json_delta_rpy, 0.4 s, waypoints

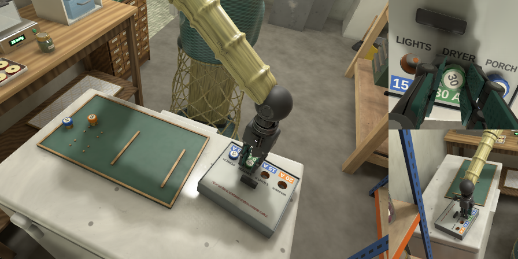R 714 249 76, 0 0 -100, -39 -92 0, 29. Base. Camera 1206 153 694, -67 -12 -73, -24 97 7

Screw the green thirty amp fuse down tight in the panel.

{"arm": {"position": {"x": -1.0, "y": 0.7, "z": -0.2}, "rotation": {"roll": 0.0, "pitch": 0.0, "yaw": -32.8}, "grip": 0.11}}
